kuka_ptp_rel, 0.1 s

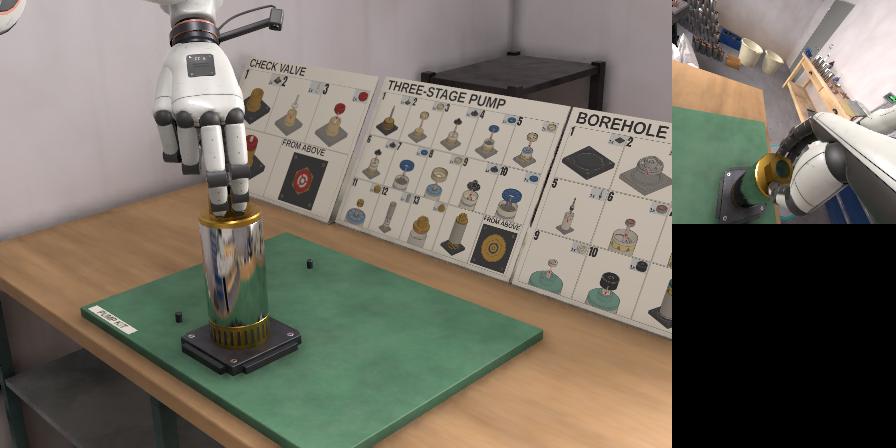R joints -24 30 72 -76 144 91, 565 133 240, 0 -1 -100, -57 -82 1, 42, tips 21 36 176, 34 98 178, 8 99 178, -14 61 79, -31 60 72. Torso joints 484. Base. Camera -61 -712 594, 65 67 -36, 71 -71 -4

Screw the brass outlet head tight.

PTP_REL {A1 -0.07, A2 -0.05, A3 0.13, A4 -0.08, A5 0.08, A6 0.13}
GRIP(26.6)
